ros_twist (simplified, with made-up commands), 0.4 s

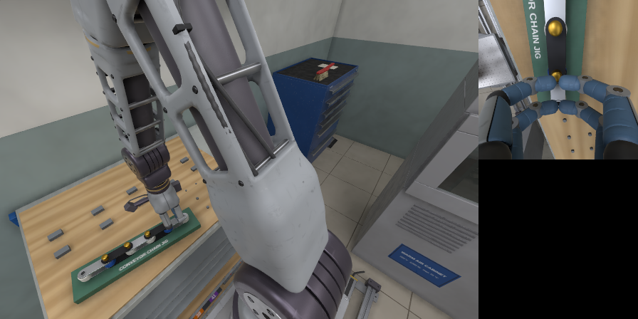R 625 13 77, 1 0 -100, 98 -19 1, 2, tips 18 -9 131, 18 9 131, -18 8 131, -18 -8 131. Base. Camera 242 127 604, 51 -57 -65, -74 -67 0

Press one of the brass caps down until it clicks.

twist: {linear: {x: -0.001, y: 0.000, z: -0.051}, angular: {x: 0.00, y: 0.00, z: 0.00}}
gripper: {position: 0.000}
thumb: {thumb_x: 0.000, thumb_y: 0.016, thumb_z: -0.011}
index: {index_x: 0.000, index_y: -0.026, index_z: -0.016}
middle: {middle_x: 0.000, middle_y: -0.026, middle_z: -0.018}
ring: {ring_x: 0.000, ring_y: 0.026, ring_z: -0.019}
cmd_vel: {linear: {x: 0.000, y: 0.000}, angular: {z: 0.000}}
